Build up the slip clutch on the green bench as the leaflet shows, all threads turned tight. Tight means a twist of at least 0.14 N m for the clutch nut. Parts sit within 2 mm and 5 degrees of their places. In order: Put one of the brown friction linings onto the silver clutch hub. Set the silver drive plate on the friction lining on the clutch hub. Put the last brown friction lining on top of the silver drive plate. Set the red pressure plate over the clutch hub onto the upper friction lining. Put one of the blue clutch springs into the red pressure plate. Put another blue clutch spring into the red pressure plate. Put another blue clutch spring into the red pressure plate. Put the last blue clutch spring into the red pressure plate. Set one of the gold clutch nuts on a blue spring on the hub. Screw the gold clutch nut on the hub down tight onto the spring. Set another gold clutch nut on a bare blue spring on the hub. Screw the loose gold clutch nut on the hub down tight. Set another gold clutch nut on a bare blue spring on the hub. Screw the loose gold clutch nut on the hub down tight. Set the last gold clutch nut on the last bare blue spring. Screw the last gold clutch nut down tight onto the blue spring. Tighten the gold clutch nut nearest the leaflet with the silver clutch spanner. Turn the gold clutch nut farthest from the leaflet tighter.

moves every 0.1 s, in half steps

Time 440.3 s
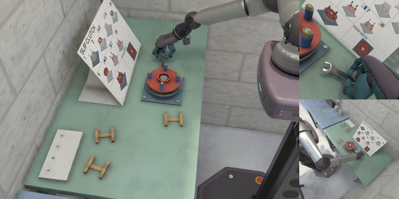C547 R514748550494600500400494504001t518534607i519558608m507545565r490542558l478542552e616655522

Rt500504498m500500499r501500500l501500500
hold
R499488498t500505497r499500500
R497470499
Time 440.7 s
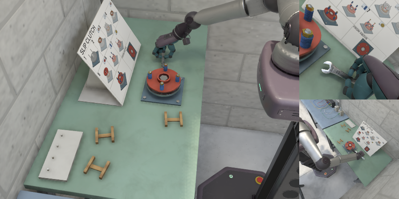C547 R514747550494600500400494504001t518534607i519556607m507545564r490542557l479542552e616655522

R497450499t500506497i500497499m500500499r499501499l500500499
R496440500
R494436496e508458507
R490436492
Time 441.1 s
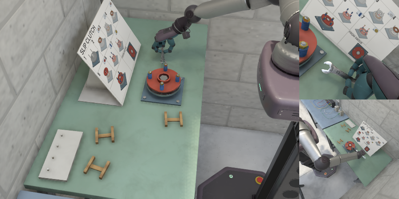C547 R513739550494600500400494504001t518534607i519556607m507545563r490543557l478542551e617648524

R484440485500496500500
R478450475501492497500
R469464466499488494500
R463478458500484491500
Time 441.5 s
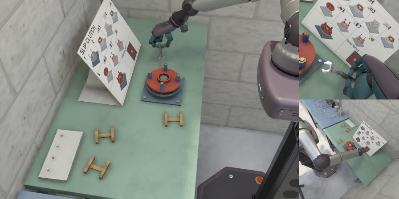C547 R510731548495600500400495502001t518534607i519556607m507545563r490543557l478542551e615641525

R461490452500482491500
R460496450500480491500
R459500448500482491500
R459502448500482491500
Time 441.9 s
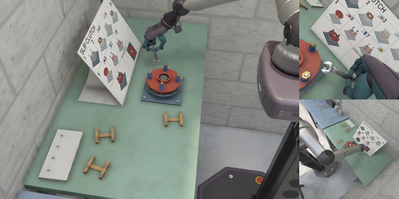C547 R502729539501600500401501490001t518534607i519556607m507545563r490543557l478542551e606639525

R461502448500484491500
R462502449500484491500e452504496
R464500455499484494500t501506496i500497500m500501500r500500499e458510495
R468500459499486494500
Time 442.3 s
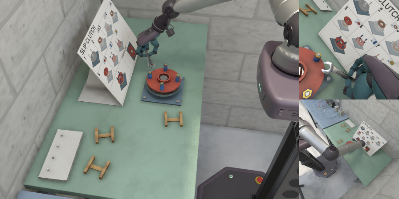C547 R496730531506600500402506480001t518534607i519557607m507545563r490543556l478542551e597639525

R476500467500488496500
R481500473500492496500
R487500482501494497500
hold
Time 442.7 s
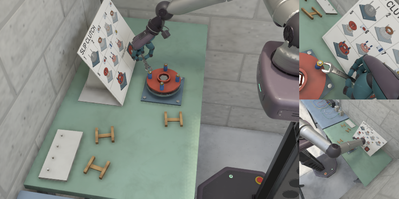C547 R492730527509600501404508475002t518535607i518557608m507545563r490543556l478542551e592639524

R499498494
hold
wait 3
R500498500
R499498498499502498500
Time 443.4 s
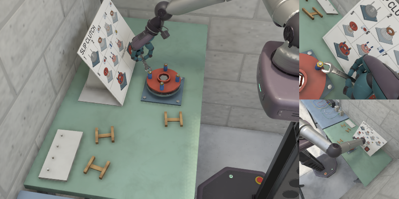C547 R491730526509600501404509474002t518535606i518557609m507545563r490543556l478542551e592639524

R500500496500504496500
R502500495501504493500
R502500495501504493500
hold
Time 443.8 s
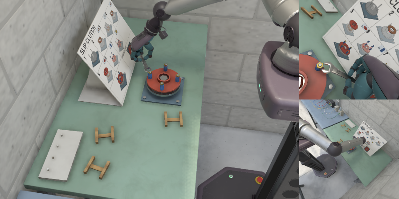C547 R491731526513599501404513476002t518535606i518557609m507545563r490543556l478542551e590637524

hold
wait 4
R500498496501500502500
R502498495499500503500
R504500494
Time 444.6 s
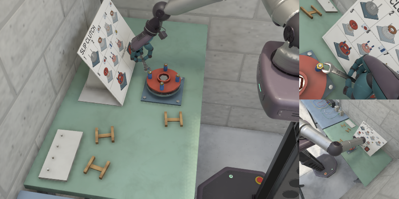C547 R491731525513599501404512476002t518535606i518557609m507545563r490543556l478542551e589637524

R504498494
R504498494
R506498493
R506498493
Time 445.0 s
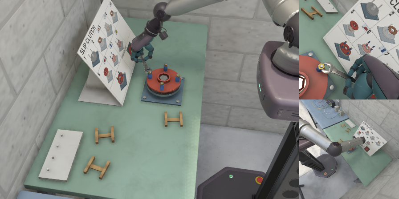C547 R492731524512599500404512476002t518535606i518557609m507545563r490543556l478542551e590637524

R506498493
R506498493
R505498491
hold
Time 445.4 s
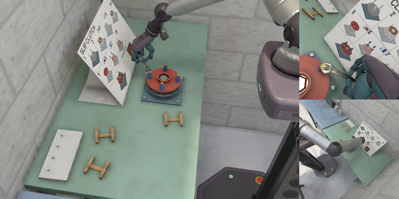C547 R492731524512599500404512476002t518535606i518557609m507545563r490543556l478542551e590636524

R506496493
R506496493
hold
hold
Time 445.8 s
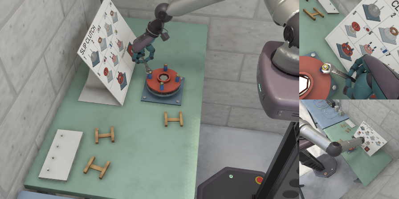C547 R493731523512599500404512476002t518535606i518557609m507545563r490543556l478542551e591636524

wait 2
R503498497
hold
R505498498500506500500
R508498498500510500500
R511498499501514502500
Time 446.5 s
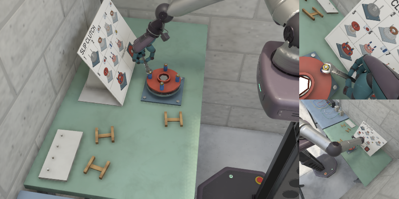C547 R494731523512599500403512479002t518535606i518557609m507545563r490543556l478542551e591635524

R511498499501516502500
R509498500
hold
hold
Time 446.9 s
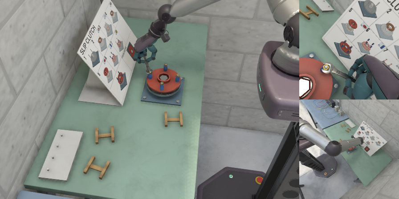C547 R495731523511599499402511486002t518535606i518557609m507545563r490543556l478542551e592632524

hold
R504498498500504500500
R505498498500508500500
R506498499500510500500e500490500
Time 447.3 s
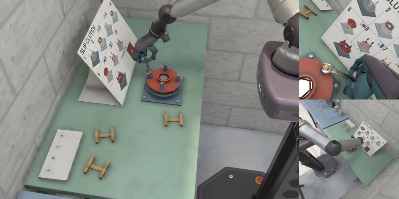C547 R495731523512599499401511488002t518535606i518557609m507545563r490543556l478542551e592631524

R506498499500510500500e500492500
hold
R504498498
hold
hold
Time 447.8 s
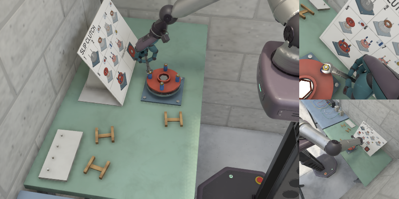C547 R496731523512599498401511492002t517534606i518557609m507545563r490543556l478542551e592630524

R504498498502504499500
R506498499502508499500
R508496498500510500500
R508498498500510500500
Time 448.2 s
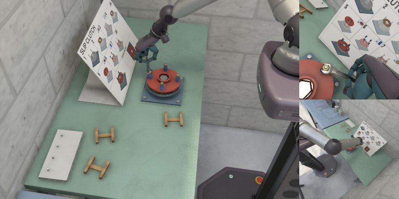C547 R496731523512599498401512495002t517534606i518557609m507545563r490543556l478542551e591628524

R508498498500508500500
hold
hold
hold
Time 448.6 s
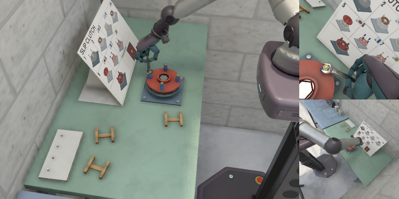C547 R497731523512599498401512499002t518535606i518557609m507545563r490543556l478542551e591626524

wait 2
R504498498500506500500
R508498498500510500500
R511496499500514500500
R513496499501516502500
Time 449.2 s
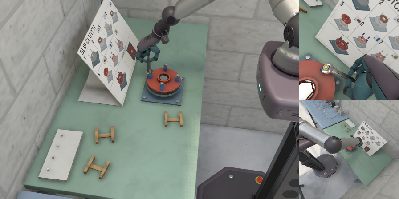C547 R498731523512599497401512504002t518535606i518557609m507545563r490543556l478542551e590623523

R510498498501516502500
R512498497500516500500
R512498497500516500500
R512498497500516500500e476462487
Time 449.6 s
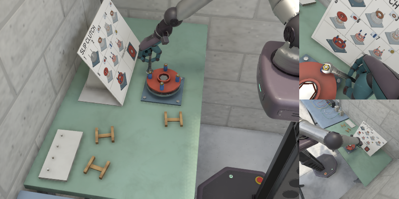C547 R500731523511599496402511513002t518535606i518557609m507545563r490543556l478542551e587616521

R508498498
hold
hold
hold
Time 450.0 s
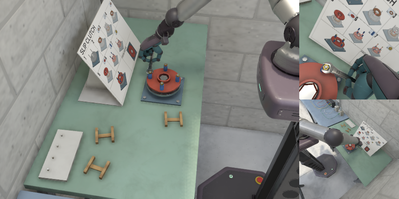C547 R500731523511599495402511518002t518535606i518557609m507545563r490543556l478542551e585614521

R504498498502504499500
R505496498500508500500
R507498497500510500500
R507498497500510500500
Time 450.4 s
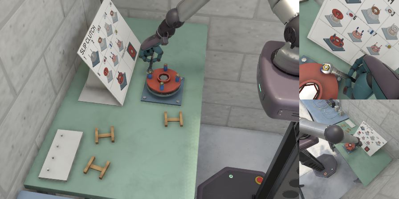C547 R501731523511599495403512522002t518535606i518557609m507545563r490543556l478542551e582611519

hold
hold
R504498498
hold
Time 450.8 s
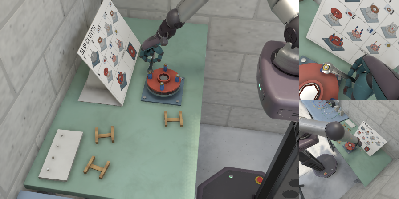C547 R501731523511599495404512524002t518535606i518557609m507545563r490543556l478542551e579608517

hold
hold
R503498497500504500500i501495497
R505498498500506500500
R506500495500508500500e437458458
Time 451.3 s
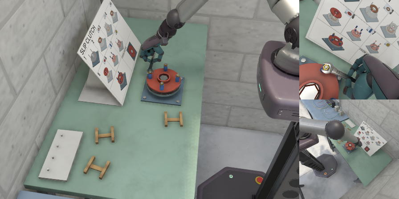C547 R502731523511599495404512525002t518534606i518557608m507545563r490543556l478542551e578607516

R507498497500508500500e418450441
Re430458448
R504494498500504500500e463478471
R504496498500502500500e489494490
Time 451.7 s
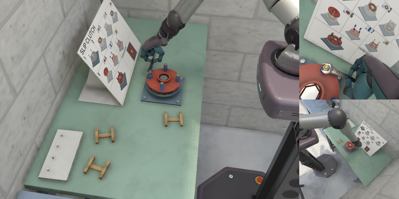C547 R502731523510599494405512528002t517534606i518557608m507545563r490543556l478542551e567600509

Re496498495
hold
hold
hold
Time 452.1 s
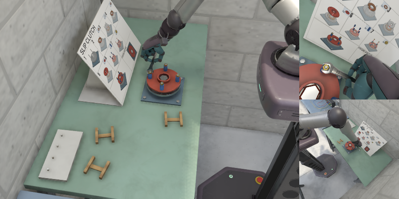C547 R502731523510599494405512529002t518534606i518557608m507545563r490543556l478542551e566600508

hold
R505500496500504500500e473492479
R507500497500506500500e455484463
R507498497500508500500e450482457
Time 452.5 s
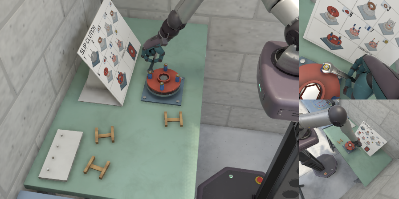C547 R503731523510599494406512531002t518534606i518557608m507545563r490543556l478542551e563599506

R505498498500510500500e459486464
R505496498e473492475
Re485496487
Re497500497
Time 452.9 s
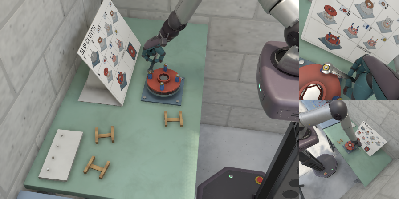C547 R503731523510599493407512535002t517534606i518557608m507545563r490543556l478542551e558597501

Re498502501
Re500502500
Re500502500
Re500502500
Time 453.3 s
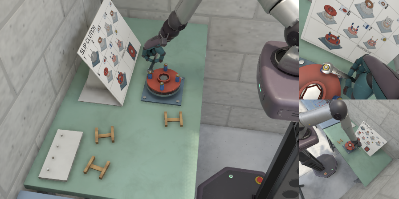C547 R503731523510599493407512535002t518534606i518557608m507545563r490543556l478542551e558597501

Re500500500
Re498502501
Re498502501
R503498497500502500500
R505498498500504500500
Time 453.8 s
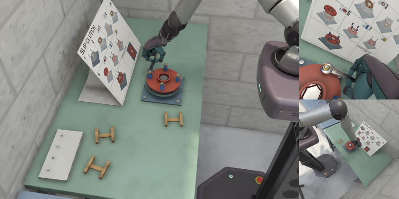C547 R503731523510599493407512535002t518534606i518557608m507545563r490543556l478542551e557596500

R507498497501508502500
R507498497503510501500
hold
hold
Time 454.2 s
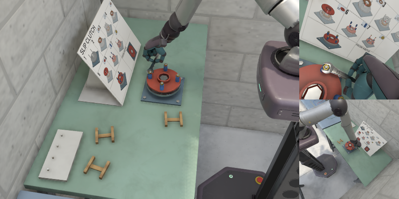C547 R504731523510599494409511539002t518534606i518557608m507545563r490543556l478542551e553595496

R504498498500502500500
hold
hold
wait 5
R504498498500504500500
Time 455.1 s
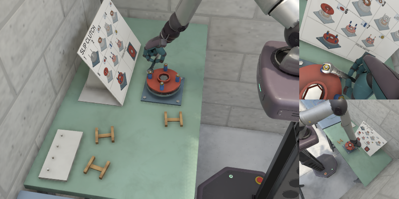C547 R504731523510599493409511540002t518534606i518557608m507545563r490543556l478542551e552595495

R505498498500506500500
R507498497500508500500
R507498497500508500500
hold
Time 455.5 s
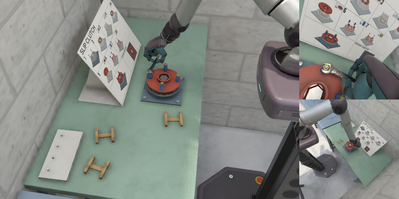C547 R505731522509599493411512543002t518534606i518557608m507545563r490543556l478542551e551595493

R504498498500504500500
hold
hold
hold
R505500498501504502500
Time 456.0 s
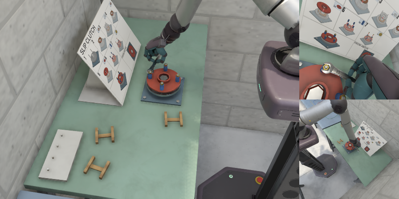C547 R505731522509599493412512545002t518534606i518557608m507545563r490543556l478542551e550595493

R507500497501506502500
R509498496500510500500
R507498497500510500500
hold
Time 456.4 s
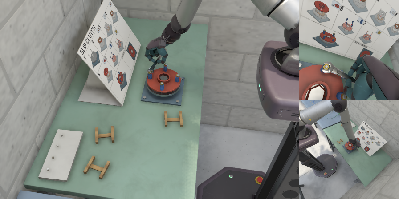C547 R506731522509599492414511549002t518534606i518557608m507545563r490543556l478542551e548595490

hold
hold
Rt501505498
hold
hold
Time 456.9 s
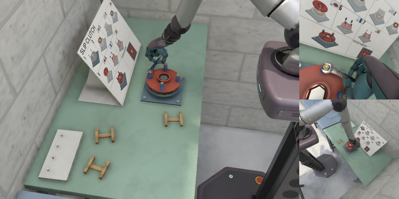C547 R506731522509599492414511550002t518534606i518557608m507545563r490543556l478542551e547595489

R504498498500504500500
R505498498500508500500
R507498497500510500500
R509498496501510502500
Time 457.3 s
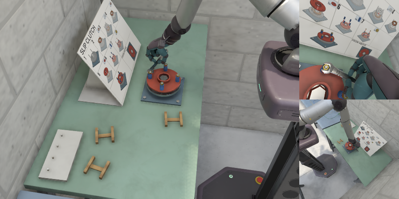C547 R507731522508599492417512554002t518534606i518557608m507545563r490543556l478542551e546594488

hold
hold
R502498499502502499500
hold
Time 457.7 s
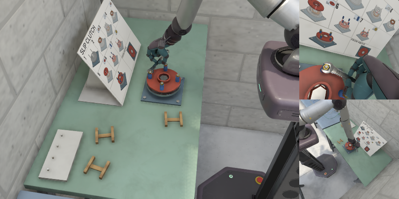C547 R507731521508599492418511556002t518534606i518557608m507545563r490543556l478542551e544594486

hold
R502498499500500500500
hold
hold
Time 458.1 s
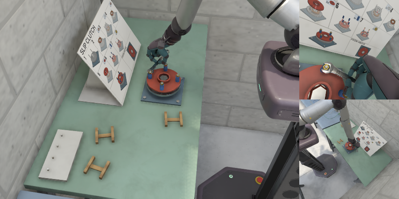C547 R508731521508599492418511556002t518534606i518557608m507545563r490543556l478542551e544594485

hold
R500498500500498500500
R498498501500494500500
R499498503500492500500
R500498504
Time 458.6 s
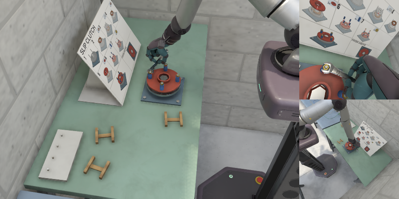C547 R507731522509599492417511554002t518534606i518557608m507545563r490543556l478542551e545594487

R502500505
R503500507
R506498508
R505498511
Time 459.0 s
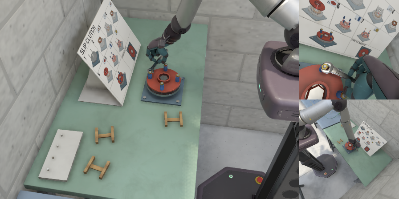C547 R507731523509599492416512553002t518534607i518557608m507545563r490543556l478542551e546595488

R506498513
R506498513
R506498513
R505498511
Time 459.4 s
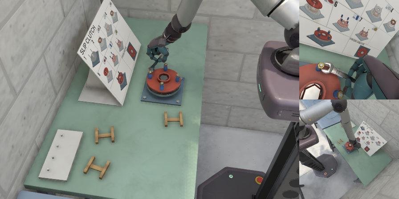C547 R508731525509599492416512553002t518534607i518557608m507545563r490543556l478542551e548595490

R504498509
hold
hold
hold
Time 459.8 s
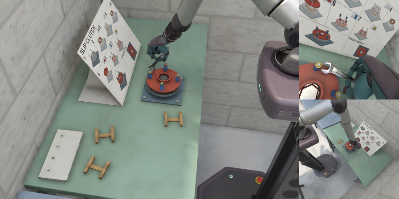C547 R508731526509599492416512553002t518534607i519556607m507545563r490543556l478542551e549595492

R495498498497490499500
R487500500497482497500
R484498503498476495500t500506496i500497499
R483498506498474495500
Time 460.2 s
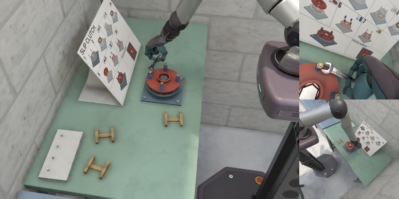C547 R506731526512599491411515544002t518534607i519556607m507545563r490543556l478542551e556596499

R482494508498474495500
R479490512498474496500
R476488511498472496500
R475492503498472495500
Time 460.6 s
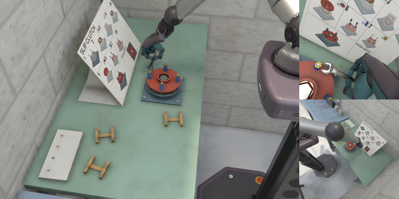C547 R503731528517598493406518529002t518534607i519557608m507545563r490543556l478542551e579609518

R475494498497472493500
R477496497498470495500
R479496497499470494500
R479498497499470494500
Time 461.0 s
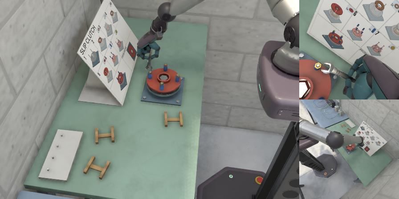C547 R499730528522597495403523512002t518534607i519557608m507545563r490543556l478542551e584619521

R478498495499470494500
R477498493499470494500
R479498492501470493500
R479498492501472493500
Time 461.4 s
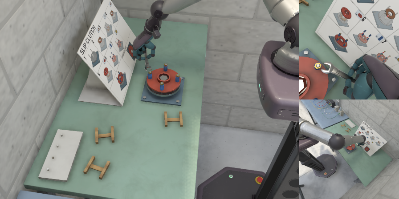C547 R495730527527596499404527495002t518534607i519557608m507545563r490543556l478542551e582626522

R480498489501472493500
R480498489501470493500
R482498489501470493500
R481500487502470495500
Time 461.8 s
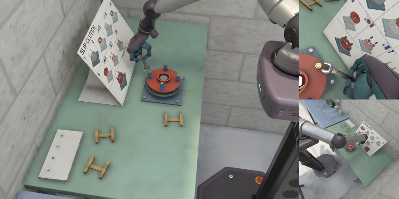C547 R491731526531595505407531479002t518534607i519557608m507545563r490543556l478542551e577630520

R481498487502472495500
R483498486502470495500
R484498485502472495500
R485498487503474497500e475518489
